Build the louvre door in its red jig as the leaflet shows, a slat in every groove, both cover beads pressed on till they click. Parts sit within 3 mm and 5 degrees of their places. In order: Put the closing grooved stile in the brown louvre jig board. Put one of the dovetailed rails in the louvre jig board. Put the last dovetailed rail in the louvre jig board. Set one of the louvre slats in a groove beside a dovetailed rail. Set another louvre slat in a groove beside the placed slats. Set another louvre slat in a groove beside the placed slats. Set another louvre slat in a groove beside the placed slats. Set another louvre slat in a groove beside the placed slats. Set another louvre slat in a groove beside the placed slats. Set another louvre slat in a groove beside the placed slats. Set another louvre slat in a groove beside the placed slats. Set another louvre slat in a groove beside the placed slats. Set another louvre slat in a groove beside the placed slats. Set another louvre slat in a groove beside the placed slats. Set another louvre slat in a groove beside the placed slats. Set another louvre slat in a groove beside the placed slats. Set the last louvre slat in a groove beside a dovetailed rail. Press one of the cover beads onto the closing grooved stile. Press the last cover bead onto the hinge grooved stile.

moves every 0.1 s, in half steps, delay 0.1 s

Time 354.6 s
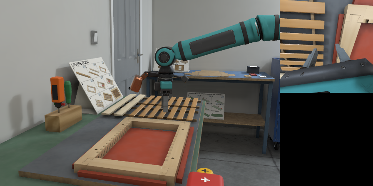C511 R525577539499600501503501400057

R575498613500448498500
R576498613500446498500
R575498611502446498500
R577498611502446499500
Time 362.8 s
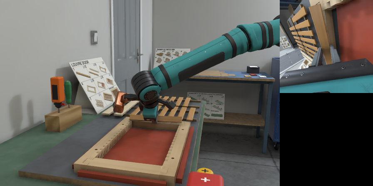C511 R512581515520571568483570431025

R500510492
R498508492499500502500
R497504495
R497504497
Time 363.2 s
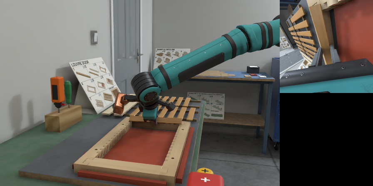C511 R512582514520571567483570431025

R497504497499502502500
R497504495501504504500
R498508490
R498514486
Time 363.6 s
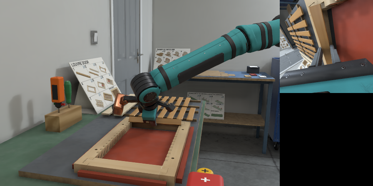C511 R511583514520572567482569430025

R498516486
R499514488
R500510492
hold
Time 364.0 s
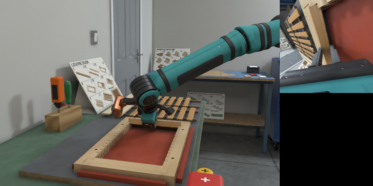C511 R510585511519572567480570431025

hold
R502500501
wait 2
R502500501498500501510
R502500501498500501508
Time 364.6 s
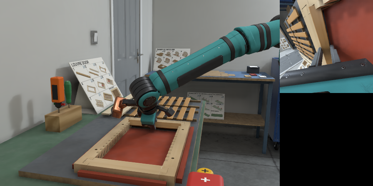C511 R510586511519572567480570431025

hold
hold
R501486496
R498466484
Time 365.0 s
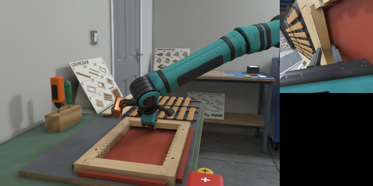C511 R510586511519572566480569431033

R502448491498494499500
R516438518493484496500
R531446558488472493500
R545464592481464490500
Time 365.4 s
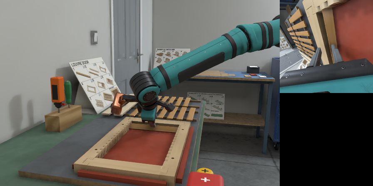C511 R510580510518573566482569429033

R552482610479458488500
R558494620476456489500
R559498623477454489500
R559498623476454489500
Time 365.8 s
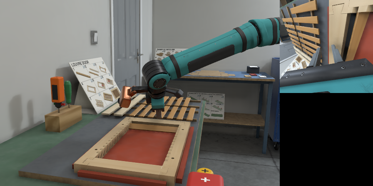C511 R517577524510578561501561421033

R561500622477452488500
R561500622478452488500
R562500622478452489500
R561500620476454488500
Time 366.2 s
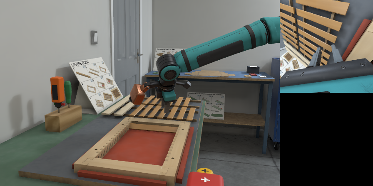C511 R527577545500586551528549417033

R563500621476454489500
R561498621477454487500
R562498622477454488500
R562498620477454488500
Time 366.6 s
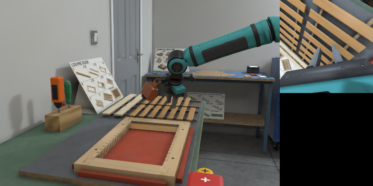C511 R535577561496591540548537421033

R564498621479454488500
R565498621479454488500
R565500619478454489500
R564500620477454486500
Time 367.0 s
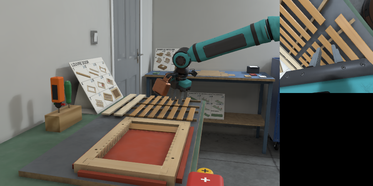C511 R544577580493596528568525431033

R564500620478454487500
R564498620477454487500
R565500618478454486500
R564504615478454488500
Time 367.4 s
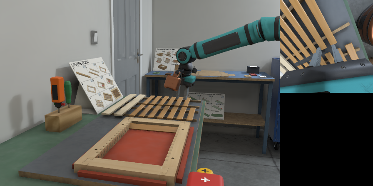C511 R553578598494599514584512447033

R558514603482460487500
R547524582484468490500
R533526556491478493500
R519520529494488496500
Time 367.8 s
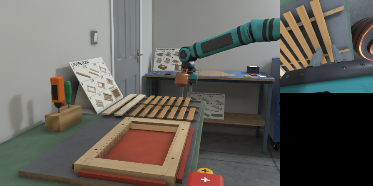C511 R562579615498600502594502467033

hold
R505502503
hold
hold
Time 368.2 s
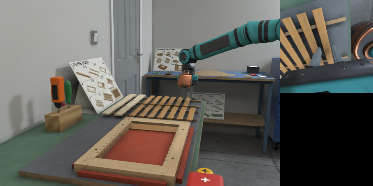C511 R564582618500600500596500472033

hold
hold
hold
R501496496
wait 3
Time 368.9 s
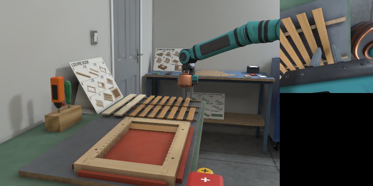C511 R564582618500600500596500472033

hold
R501510498
R501522496
R501532496
R501534498
R501524498
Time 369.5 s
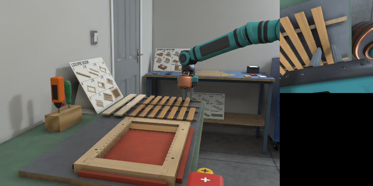C511 R564585618500600500596500472033

hold
hold
hold
hold
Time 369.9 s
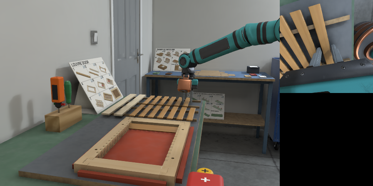C511 R564588618500600500596500472033

R501498498502498499467
hold
hold
R501498498500500500500
R501484498
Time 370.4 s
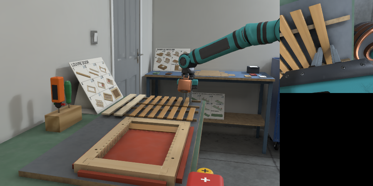C511 R564588618500600500596500472025

R499462496501502502500
R489444478505508503500
R475442449510520505500
R459454418517530507500
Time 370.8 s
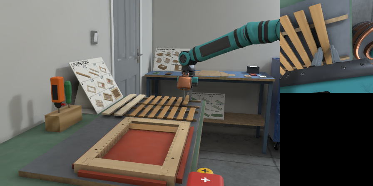C511 R563584617500600501595501470025

R447470397521538512500
R443482387522542513500
R440490382523544514500
R441494382523544515500
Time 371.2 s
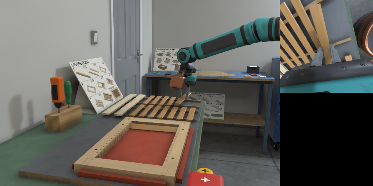C511 R556579602496599512588509453025

R441494381524544514500
R442494381524544515500
R441494382523544515500
R441494380523544515500
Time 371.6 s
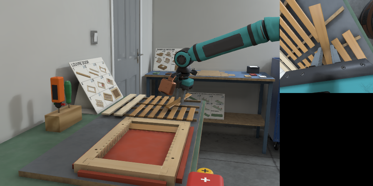C511 R546579585494596526573522435025

R442494380523544514500
R443494380523544514500
R442492381524544515500
R443492382523544516500
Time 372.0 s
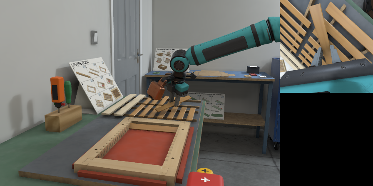C511 R537578567496592539555535424025

R444492381524544514500
R444494381523544512500
R445494382523544512500
R444492382523544513500
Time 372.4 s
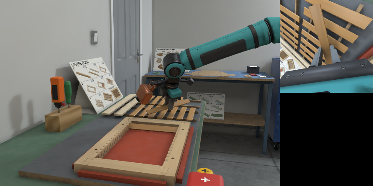C511 R529577549500586551533548419025

R446492380525544514500
R446492380525544514500
R446492379526546513500
R448496383524544513500
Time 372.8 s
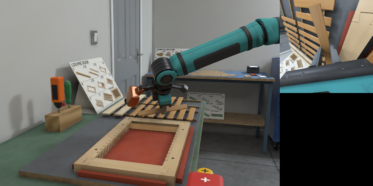C511 R520577531507579560511560420025

R448502386523544513500
R456512398520538511500
R467524419514530507500
R478526446511520505500
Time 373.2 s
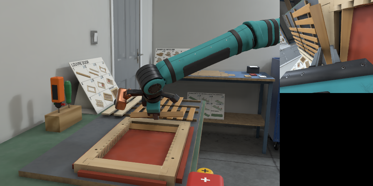C511 R512577514516573567490569428025

R489520471
hold
hold
hold
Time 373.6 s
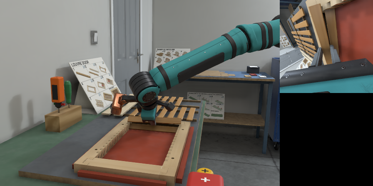C511 R510581509520571568484571431025

R502498502
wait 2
R502498502
R503498503
hold
R503498503
hold
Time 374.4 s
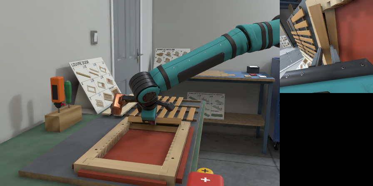C511 R510581510520571568484571431025

hold
R502502498497500503500
R501506496495502503500
R498508492
R498508492
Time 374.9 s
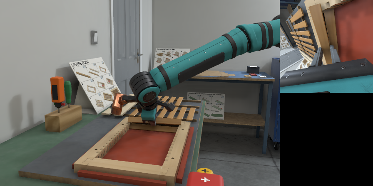C511 R510582509519572567483569430025

R497506495
R497504497498500500500
R497504497499502502500
R497504495499504504500
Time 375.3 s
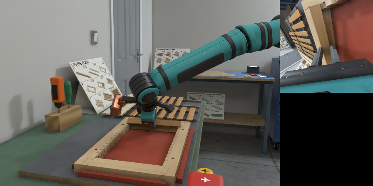C511 R509583508519573566482569430025

R498508490501504504500
R498512486
R498514486
R499514488
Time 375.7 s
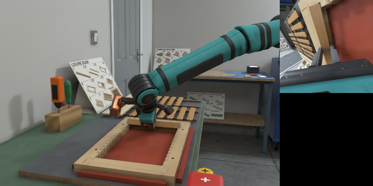C511 R509584506519573566480569430025

R500510492
hold
hold
hold
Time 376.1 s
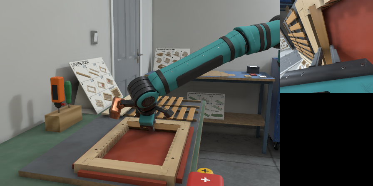C511 R508585505519573566480569430025

R502500501
hold
R502500501500500500510
R502500501500500500508
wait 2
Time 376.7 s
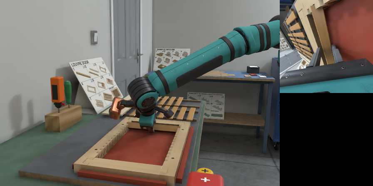C511 R508586505519573566480569430033

R502494499
R499476490
R497456484498498501500
R504440507493490498500
R516438541488478495500
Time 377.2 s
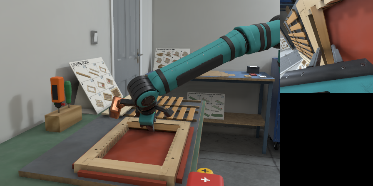C511 R508584504519573566480569430033

R533454582483468492500
R542472609481460490500
R548490626478456488500
R549498632477454488500
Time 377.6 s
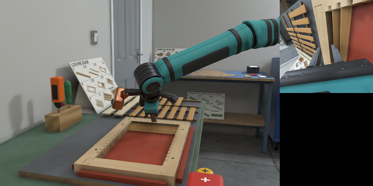C511 R511576513513577563492564424033

R549500633478452488500
R551500633479452489500
R550500631477452489500
R551500631478454489500
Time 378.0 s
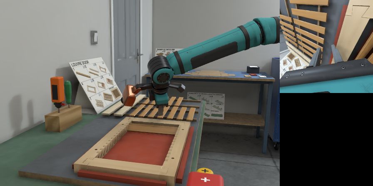C511 R518576532504583555516554417033

R551500632478454490500
R552500630479454488500
R554498631477454488500
R554498631478454487500
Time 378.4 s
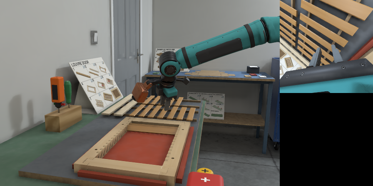C511 R526577552497589545539542418033

R554500632477454487500
R554500630479452489500
R554500629478452489500
R554500629479452488500
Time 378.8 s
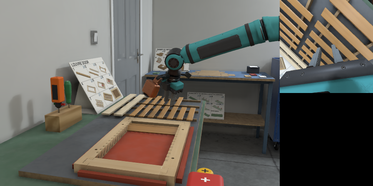C511 R533577572494595532561529426033

R553498630478454488500
R554498630479454487500
R556498630478454487500
R556500630478454487500
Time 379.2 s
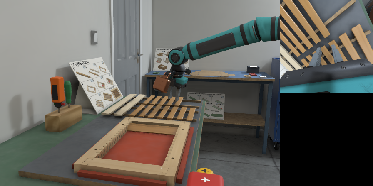C511 R541578592493598519579517441033

R556504626478454488500
R552510620479456487500
R545520598483464488500
R534526575488474492500
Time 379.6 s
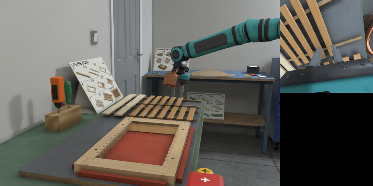C511 R550579614497600504593504463033

R523522545493484494500
hold
hold
R502500501
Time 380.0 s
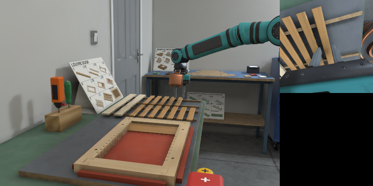C511 R554582621500600500596500471033

hold
hold
hold
hold
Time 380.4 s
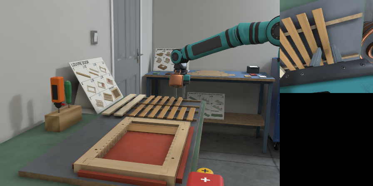C511 R554582622500600500596500472033

R501496496
R500496494
hold
hold
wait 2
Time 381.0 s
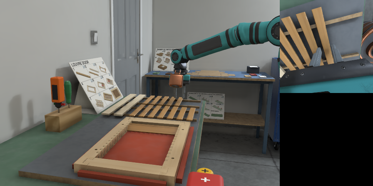C511 R554582621500600500596500472033

R502510499
R502524499501500502500
R502534499
R501534498
R501524498
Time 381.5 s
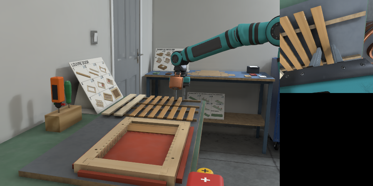C511 R554586621500600500596500472033

hold
hold
hold
hold
R502496499500500500467
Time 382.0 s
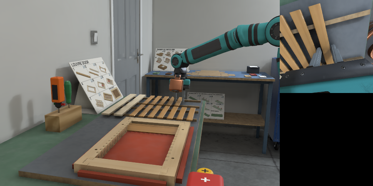C511 R554589621500600500596500472033

hold
hold
hold
R501484496
R498462494
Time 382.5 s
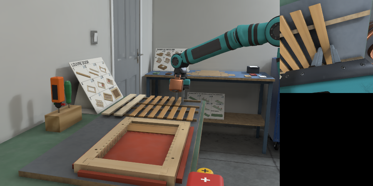C511 R554588621500600500596500472025

R491444476505508503500
R479442444510520505500
R465454412517530509500
R457470388521538512500
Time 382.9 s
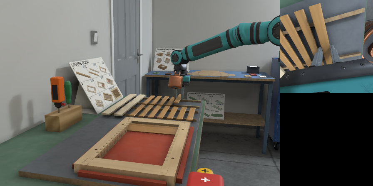C511 R552583619499600502595501469025

R452482379522542513500
R450490374522544515500
R450494373522544513500
R450494372524544514500
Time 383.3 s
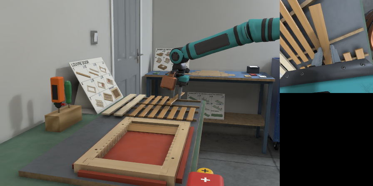C511 R545579602495599514586511450025

R450494372524544515500
R451494372523544515500
R452494372523544515500
R452492371523544514500
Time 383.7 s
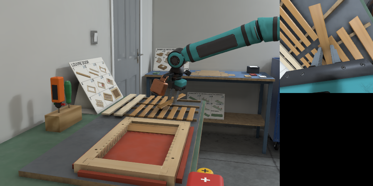C511 R538579583494596528571524434025

R453492370523544514500
R453492371524544513500
R453492372525544514500
R453494370524544514500
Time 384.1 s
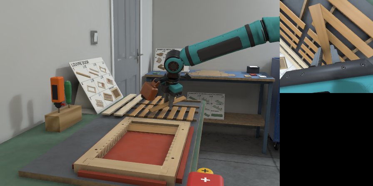C511 R530578564495591541552537423025

R455494371524544515500
R455494372524544515500
R456492372523544513500
R454492370523546513500
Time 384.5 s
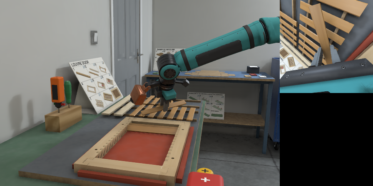C511 R523577544500585553530550419025

R455492370523546514500
R456492372524546512500
R457496373524544512500
R458500377523542512500
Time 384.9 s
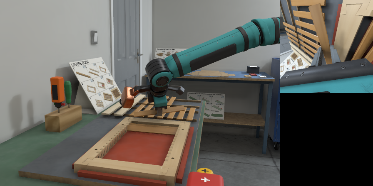C511 R516577525508578561507561421025

R463512391520538511500
R472524415516530507500
R484528443511520505500
R491520469
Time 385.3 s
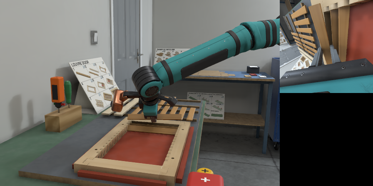C511 R510578508517572567488569429025

R497510486
hold
hold
hold
